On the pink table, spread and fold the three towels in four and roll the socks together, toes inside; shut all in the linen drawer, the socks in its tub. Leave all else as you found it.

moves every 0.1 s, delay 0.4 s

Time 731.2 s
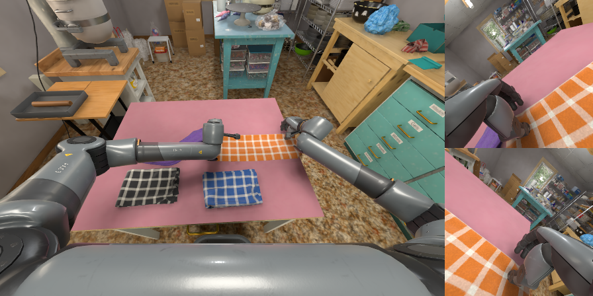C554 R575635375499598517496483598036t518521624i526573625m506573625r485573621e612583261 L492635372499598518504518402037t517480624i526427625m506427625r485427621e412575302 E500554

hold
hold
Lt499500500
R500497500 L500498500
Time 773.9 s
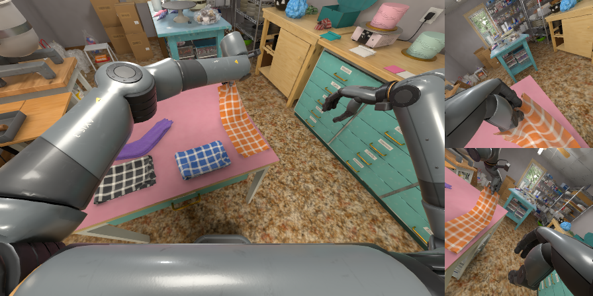C554 R594585354490598514470483594036t517521623i526572625m506573625r485573621e615585246 L509594413512599511535506407000t516455621i524444624m506444624r487449621e451540316 E500554

L509508478503500501500
L508508479502500501500e496497500
L508507479502499501500
L509507479502499501500
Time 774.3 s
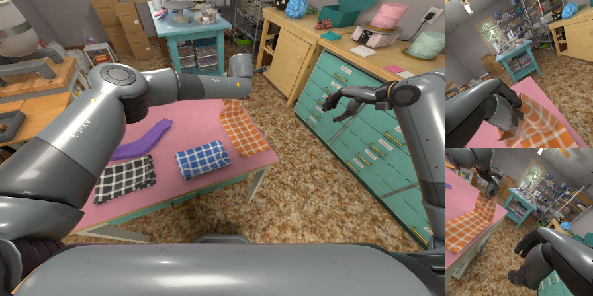C554 R594584354490598514470483594036t517521623i526572625m506573625r485573621e615584246 L513599405509598519537515408000t516455621i524444624m506444624r487449621e447541316 E500554

L510509479502500501500
L509510479502500501500
L508509479502500501500
L508509479502500501500
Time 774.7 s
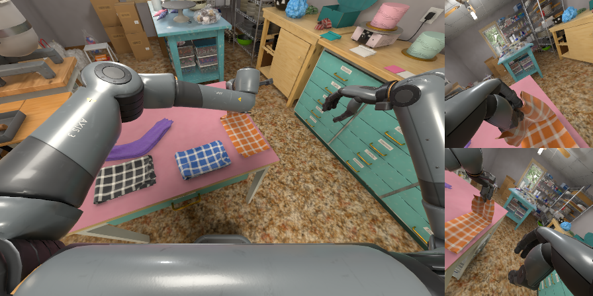C554 R594584354490598514470483594036t517521623i526572625m506573625r485573621e615584246 L517602396508597524538519409000t516455621i524444624m506444624r487449621e445540316 E500554

L508509479502499501500e506501501
L508509479
L509509480501500500500
L508511480502500501500
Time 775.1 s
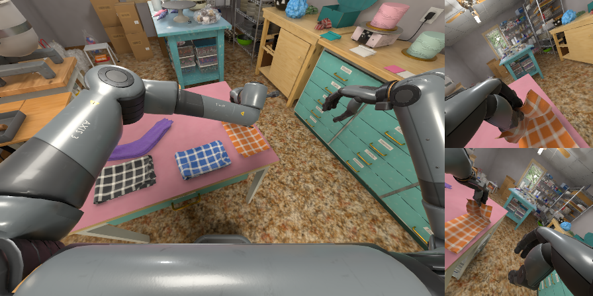C554 R594584354490598514470483594036t517521623i526572625m506573625r485573621e615584246 L520606386506596527537523410000t516455621i524444624m506444624r487449621e446542316 E500554

L508511480
L508511479501500501500
L508511479502500501500e509503499
L507511480502499501500
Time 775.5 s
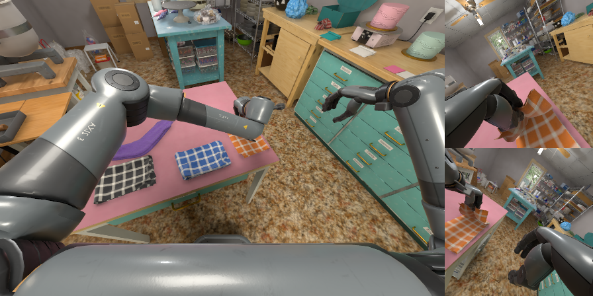C554 R594585354490598514470483594036t517521623i526572625m506573625r485573621e615585246 L524611377505595530538525411000t516455621i524444624m506444624r487449621e448544316 E500554

L507512481502499501500
L507513482502500501500
L507512483
L505511486501500501500
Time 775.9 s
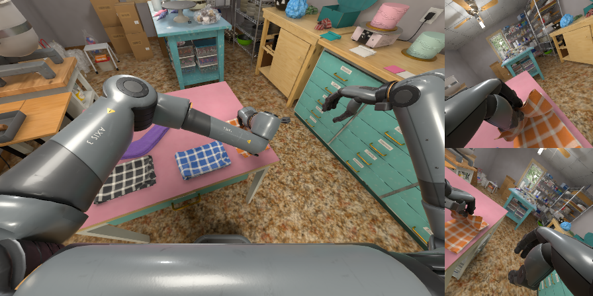C554 R594585354490598514470483594036t517521623i526572625m506573625r485573621e614585246 L528616368504595532538529412000t516455621i524444624m506444624r487449621e452547315 E500554

L504508489
L502505493501500500500
L501503496
hold
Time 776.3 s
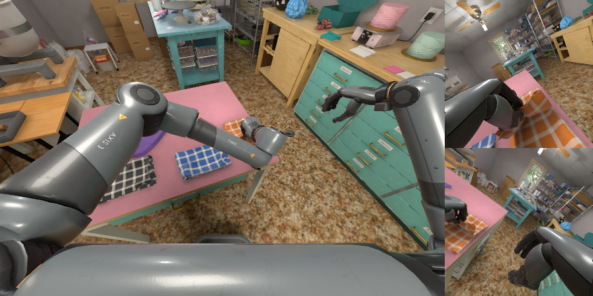C554 R594585354490598514470483594036t517521623i526572625m506573625r485573621e614585246 L531621361503594534538531413000t516455621i524444624m506444624r487449621e455551314 E500554

hold
hold
hold
L501501498501499500500
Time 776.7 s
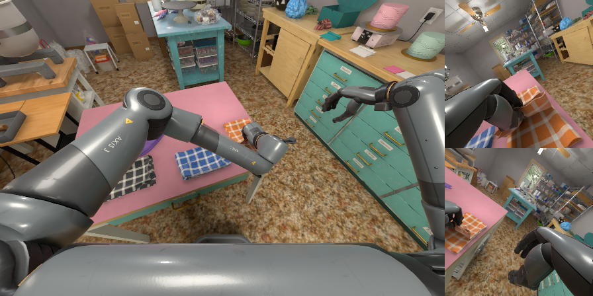C554 R594585354490598514470483594036t517521623i526572625m506573625r485573621e614585246 L531624358502593536537532413000t516455621i524444624m506444624r487449621e456552314 E500554

L501503496502499501500
L502506494503500502500
L503508493504500502500
L503510492505499503500e513505496
L503510491505499504500
L503510492504499504500
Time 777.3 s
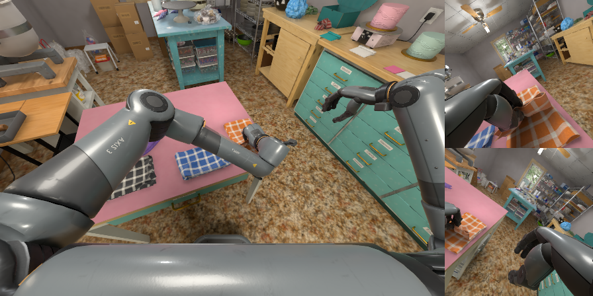C554 R594585354490598514470483594036t517521623i526572625m506573625r485573621e614585246 L532625357501592538538535414000t516455621i524444624m506444624r487449621e458554314 E500554

L503510494504499504500
L502507496503500503500
L501504497502500502500
L500503499
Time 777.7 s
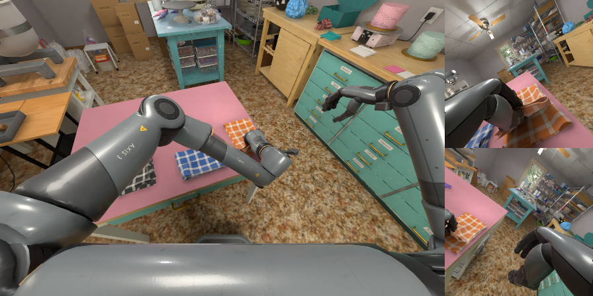C554 R594584354490598514470483594036t517521623i526572625m506573625r485573621e614584246 L533629353495590544537543417000t516455621i524444624m506444624r487449621e464556311 E500554

L500501499
hold
hold
hold
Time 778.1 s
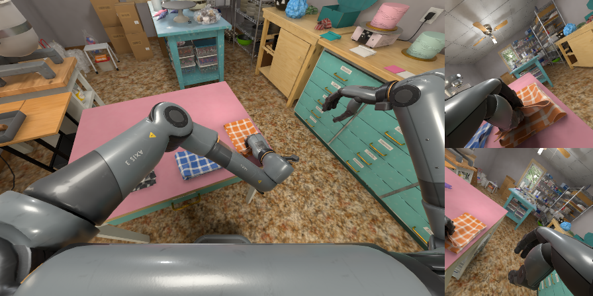C554 R594584354490598514470483594036t517521623i526572625m506573625r485573621e615584246 L534631352492588547536547419000t516455621i524444624m506444624r487449621e467559310 E500554

L500499501t505475487i498519492m500508496
L499499502t504486494i499512495m500505498r500497500
L499499502t502503501i500501499m500498500r499492500
L499499501t501509502i500497500m500498501
L499498501t501515502i501492500m500493500r499492500
L499498502t501511502i500495501m500497501r500497500
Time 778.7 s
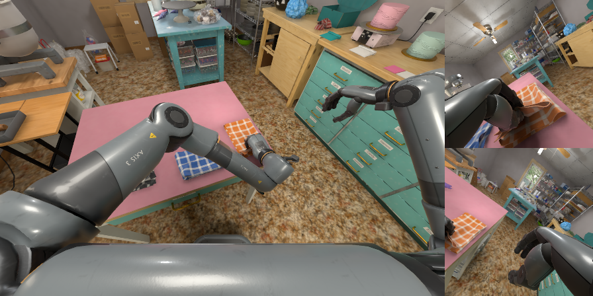C554 R594584354490598514470483594036t517521623i526572625m506573625r485573621e615584246 L534631353492588547536547419000t516456621i524444625m506444624r487448621e467559310 E500554

L499499502t500509501i501493500m500493500r499494500
L498499502t500502500i500498500m500498500r500497500
Lt500505500i501494500m500493500r499493500
L499498501t500501500i500499500m500498500r500498500
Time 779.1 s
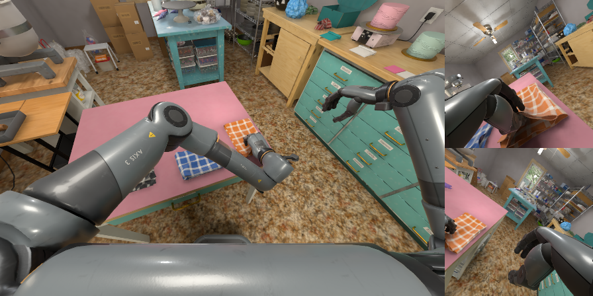C554 R594584354490598514470483594036t517521623i526572625m506573625r485573621e615584246 L533631353492588547536547419014t517468623i525438625m506438624r486439621e466558310 E500554

L501499497t500504500i500496500m500496500r500495500
L503499493t500502500i500499500m500499500r500498500
L504499488t500503500i500497500m500497500r500497500
L504498485e504497499
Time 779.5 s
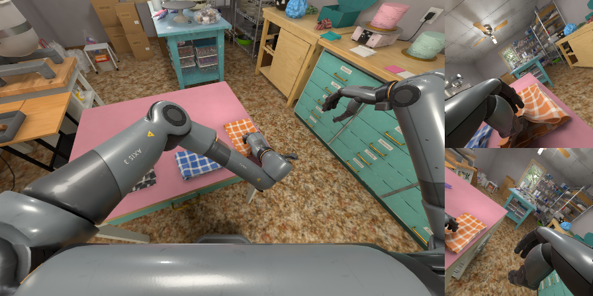C554 R594584354490598514470483594036t517521623i526572625m506573625r485573621e615584246 L533630354492588547536547419024t517473624i525433625m506433625r486433621e466558311 E500554

L503494483497502499500t500502500i500498500r500498500
L501489485495503499500t500502500m500499500
L498485489493504498500i500499500
L495483492492505498500
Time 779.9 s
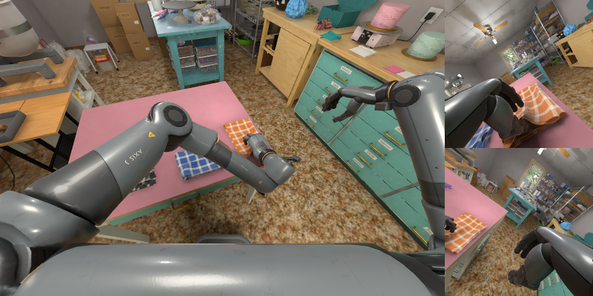C554 R594584354490598514470483594036t517521623i526572625m506573625r485573621e615584246 L534629349492588547536547419029t517476624i526431625m506430625r485430621e467558310 E500554

L492482494492506498500
L489482494493506498500i500499500m500499500r500499500
L487483494494505498500
L485484494494505498500e474484504
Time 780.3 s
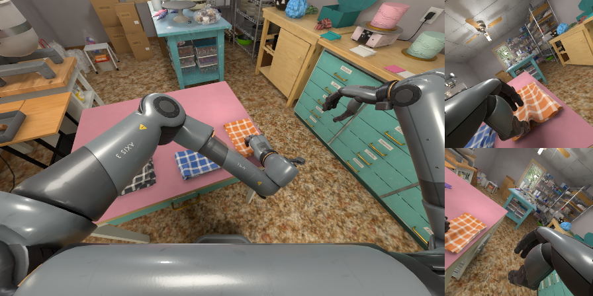C554 R594584354490598514470483594036t517521623i526572625m506573625r485573621e615584246 L534623343498592539531538413032t517477624i526429625m506429625r485429621e461553313 E500554

L484485495495505499500e476483503
L483487495496504499500t500501500
L482489494496504500500
L482489494497504500500
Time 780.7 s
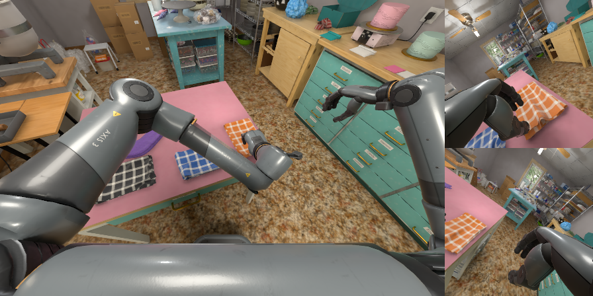C554 R594585354490598514470483594036t517521623i526572625m506573625r485573621e614585246 L528616340504595530524528407033t517477624i526428625m506428625r485428621e449546316 E500554

L483490495498503500500
L486492496498503500500
L490495497
L493497497499501500500
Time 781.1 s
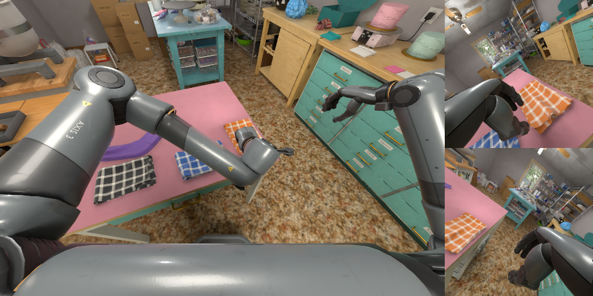C554 R594585354490598514470483594036t517521623i526572625m506573625r485573621e615585246 L521611338506597524518523404033t517478624i526428625m506428625r485428621e437541316 E500554

L496498499
hold
hold
B500500501
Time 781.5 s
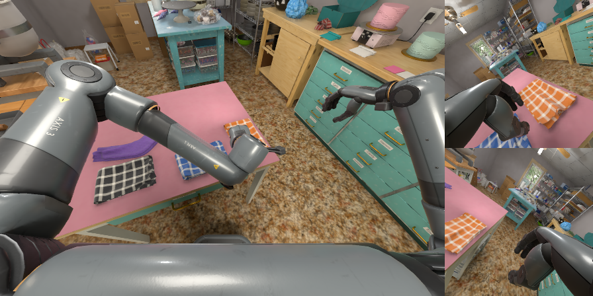C554 R594585354490598514470483594036t517521623i526572625m506573625r485573621e615585246 L516608336507597522515521403033t517478624i526428625m506428625r485428621e431539315 E500554

B506500510
B516500526
L498501502 B526501541
R496502506 L496503505 B534501548
B538501553
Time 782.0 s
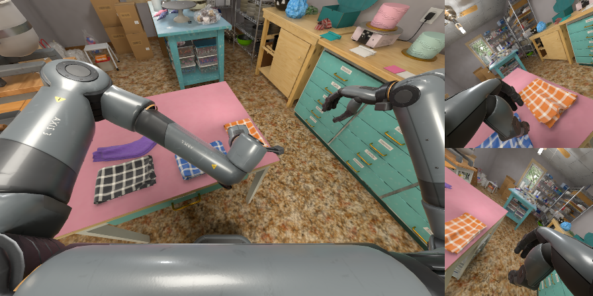C554 R594584354490598515470483594036t517521623i526572625m506573625r485573621e614585247 L516608336507597522515521403033t517478624i526428625m506428625r485428621e430539316 E500554

R499500501 B539501556
B536501554
B529501544
B519500529
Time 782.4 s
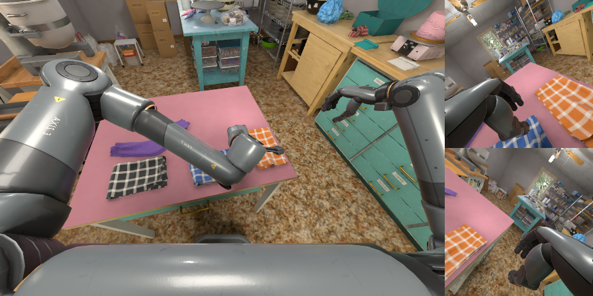C555 R594585354490598514470484594036t517521623i526572625m506573625r485573621e615584246 L515608336507597522515521403033t517478624i526428625m506428625r485428621e430539314 E500554

R501498497 B509500512
R504498494 L503498495
hold
L501499499
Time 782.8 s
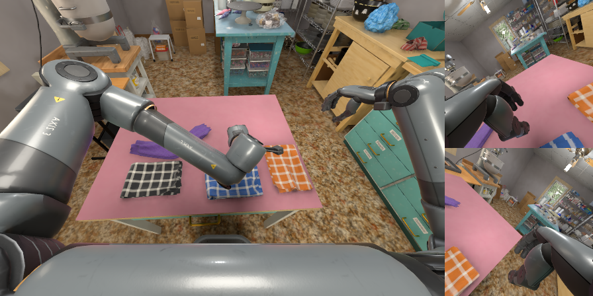C555 R594585353490599514470484594036t517521623i526573625m506573625r485573621e615584245 L515608336507597521515520403033t517478624i526428625m506428625r485428621e431539313 E500554

R498500502
hold
hold
hold
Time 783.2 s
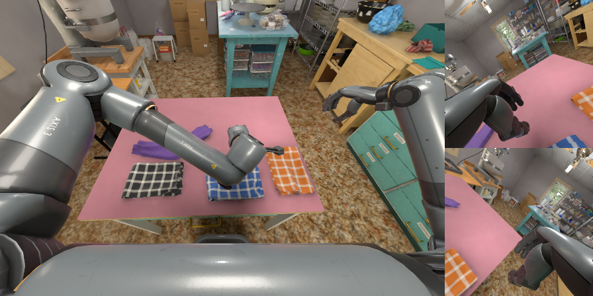C554 R594584354490598514470483594036t517521623i526572625m506573625r485573621e614585247 L515608336507597522515521403033t517478624i526428625m506428625r485428621e430539316 E500554

hold
hold
R495502502 L495500505499502500500
R491505502501501500500 L491500510499505501500m500499500
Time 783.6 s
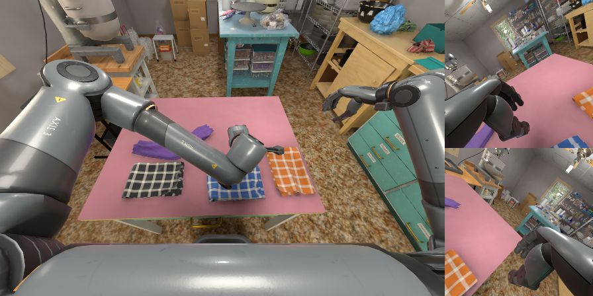C554 R594584354490598514470483594036t517521623i526572625m506573625r485573621e614585246 L516608336507597522515521403033t517478624i526428625m506428625r485428621e430539315 E500554

R486507503 L486500515498508502500
R481510504502501501500 L482500520497510502500
R478512506502502501500 L479501524497511502500
R475514507502502500500 L478502526497512502500t500501500i500499500r500499500e471489488
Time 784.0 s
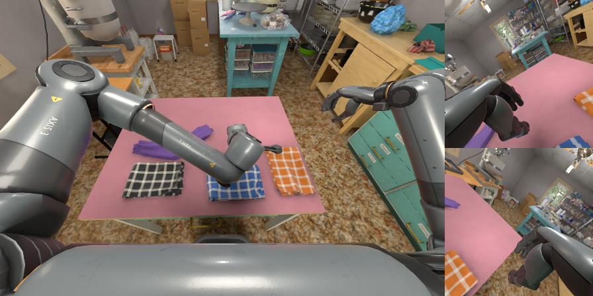C554 R593585354490598515471483594036t517521623i526572625m506573625r485573621e614585246 L514608338507598521511520403033t517478624i526428625m506428625r485428621e427538314 E500554

R473514507503502500500 L478502526496513502500e473488487
R473514507503502501500 L478502526496514502500e476491487
R472515507503502501500 L479502526497513502500e481493489
R471516507503502501500 L480503525497513503500
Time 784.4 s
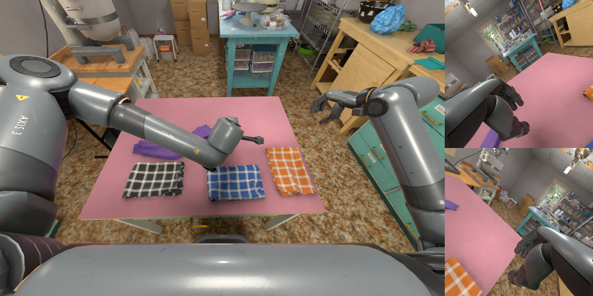C554 R583591357490598517473480594036t517521623i526572625m506573625r485573621e612588247 L505608348507599515494516401034t517478624i526428625m506427625r485428621e415534310 E500554

R470516507503502501500 L480504524496513503500
R469515508503501500500 L482505523496513502500
R469515508503501500500 L483505522497512502500
R469516507503502501500 L485506521497512503500
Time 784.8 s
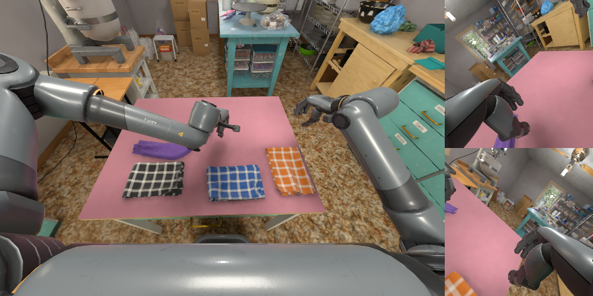C554 R571597360489597522477476594036t517521623i526572625m506573625r485573621e608594249 L496610360505600509473509404035t517479624i526427625m506427625r485427621e407530305 E500554

R469516507503502501500 L486507520497511503500
R469515507503502501500 L487509518497511502500e511490504
R469515507503501501500 L488511517497511502500
R469515507503501500500 L489513517497510502500
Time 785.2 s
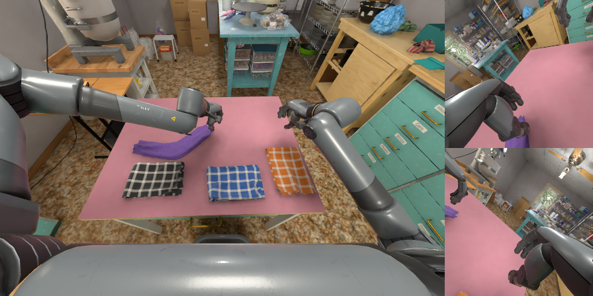C554 R557604364489596526479472594036t517521623i526572625m506573625r485573621e601599252 L489612369501600502455503411035t517479624i526427625m506427625r485427621e406527304 E500554

R469515507503502500500 L490514516498510502500
R469514507503502501500 L491515515498510502500
R472513506503501501500 L492514513498509502500
R476511505503501500500 L494513510498508502500
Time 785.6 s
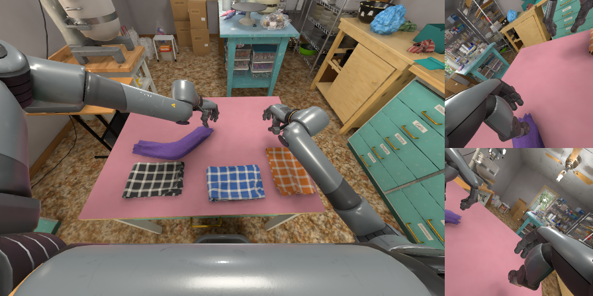C554 R543611367489595530482468593036t517521623i526572625m506573625r485573621e593605255 L483618377498600497440497420035t517479624i526427625m506427625r485427621e412524306 E500554

R482508504 L496510506499506502500
R487505503501500501500 L498507504499504501500
R493502501501500501500 L499503502
hold
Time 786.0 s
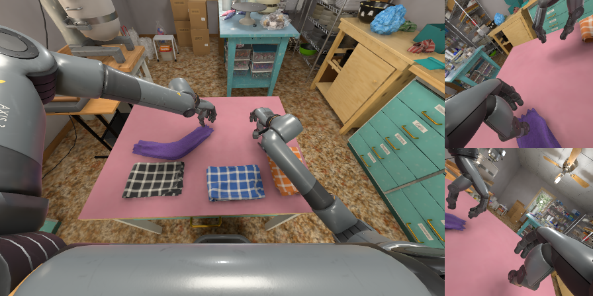C554 R531616370489593535485464592036t517521623i526572625m506573625r485573621e583610258 L480624383495600494430493429035t517479624i526427625m506427625r485427621e417527310 E500554

hold
hold
hold
hold
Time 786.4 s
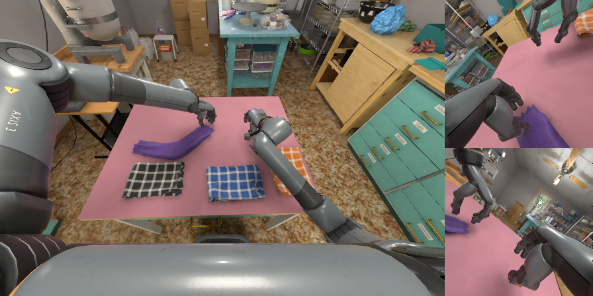C554 R527618371488593536485463592036t517521623i526572625m506573625r485573621e581611258 L479626384494600493427491432035t517479624i526427625m506427625r485427621e417530310 E500554

L500502500t500501500i500499500m500499500r500499500
L501505500t500502500i500498500m500498500r500498500
L502508501501500500500t500503500i500498500m500498500r500498500
L502510502i500498500m500498500r500498500
L502510501t500502500i500498500m500498500r500498500
L501510501501500499500t500502500i500498500m500498500r500498500
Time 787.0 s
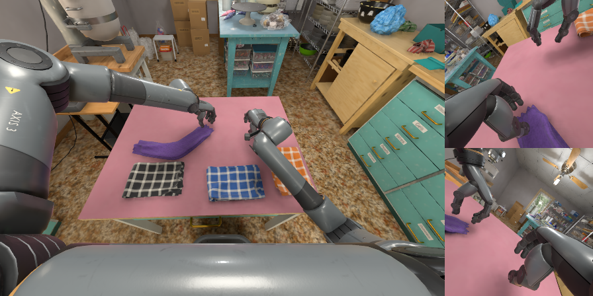C554 R527618371488593536485463592036t517521623i526572625m506573625r485573621e581611258 L479627384494600494428491432037t517480624i526426625m506426625r485426621e418530310 E500554

R500500500 L500508501e504503502
L501505501
L501502501
hold
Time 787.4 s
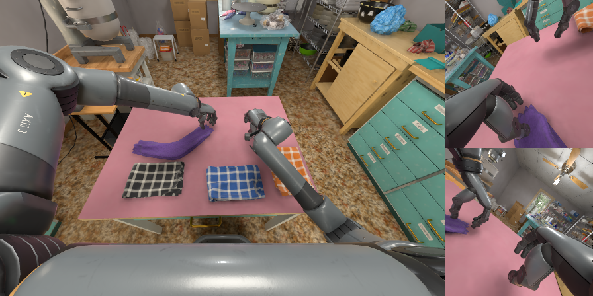C554 R527618371488593536485463592036t517521623i526572625m506573625r485573621e581611258 L480631384495600495428493431042t517482624i526424625m506424625r485424621e419533311 E500554

hold
hold
L500501499
L500504499
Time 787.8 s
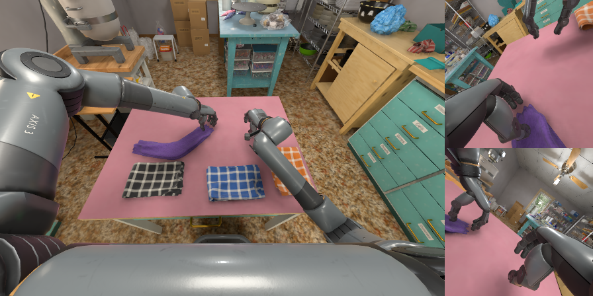C554 R527618371488593536485463592036t517521623i526572625m506573625r485573621e581611258 L480633385495600495427493431043t516483624i526423625m506423625r485423621e420534312 E500554

L500506500
L500507500
L500506500
L500506500
L500506499
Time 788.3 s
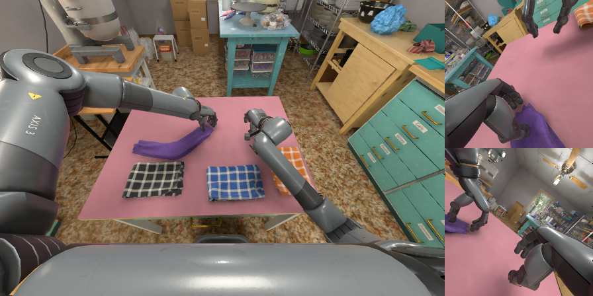C554 R527618371488593536485463592036t517521623i526572625m506573625r485573621e581611258 L480634385495600495428493431043t517483624i526423625m506423625r485423621e420534312 E500554

L499505499
L499504499i500498500
hold
Lm500499500
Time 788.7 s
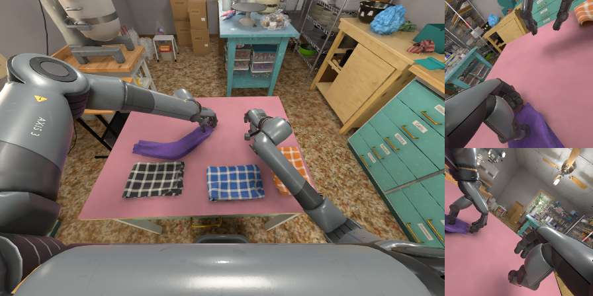C554 R527618371488593536485463592036t517521623i526572625m506573625r485573621e581611259 L480636385496600496427494431043t516483624i526424625m506423625r485423621e421536313 E500554

L499503499t501500500
Li500497501
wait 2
Lt500497500i500501500m500501500r500505500
L499503499t500492499i500504499m500502499r501506500
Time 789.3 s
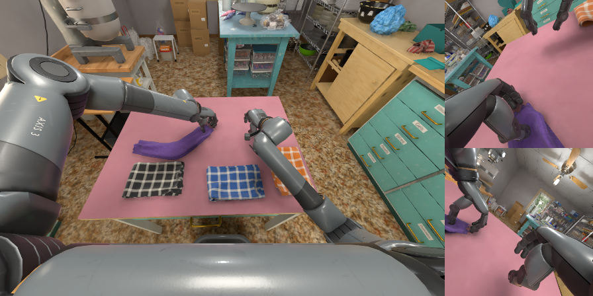C554 R527618371488593536485463592036t517521623i526572625m506573625r485573621e581611259 L480636385496600496427494432044t517484624i526424625m506423625r485423621e421536312 E500554

L498503498t501484497i499509498m500505499
Lt502475493i499515497m500508498r500503500
L498502498t502477494i499514498m500508499r500503500
L498501498t499508503i500497502m500501501r500500499
L498501498t499511504i500495502r500504500
Lt500499501i500503500m500502500r501506500
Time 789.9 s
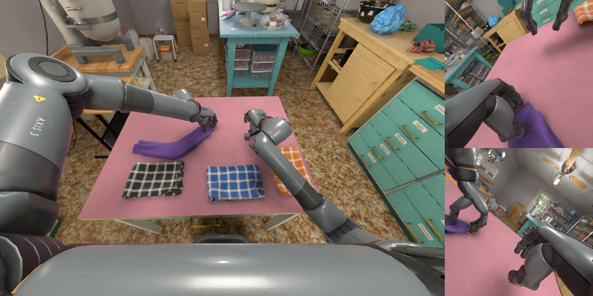C554 R527618371488593536485463592036t517521623i526572625m506573625r485573621e581611258 L480636385495600496427494432029t517473622i526430624m506426624r485429621e420535312 E500554

L499503498t501483494i499510497m500506498
L498503498
Lt502483493i499510497m500507499r500503500
L499501499t502490496i499507498m500504500
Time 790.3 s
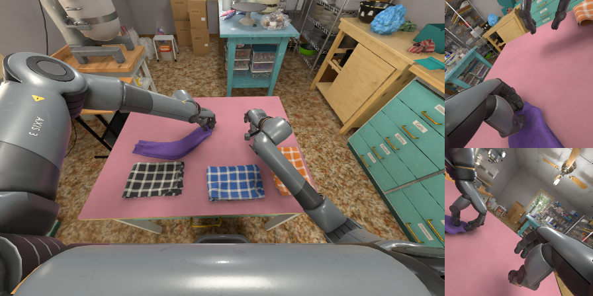C554 R527618371488593536485463592036t517521623i526572625m506573625r485573621e581611258 L479636384495600495428493431020t518468622i525435624m506430624r486432621e420535312 E500554

L499502499t502484493i499511496m500505499r500502500
L498502499t502485494m500505499r500503500
L498502498t503482492i499514496m500505499
L498503498i499515495m500505499r500503500
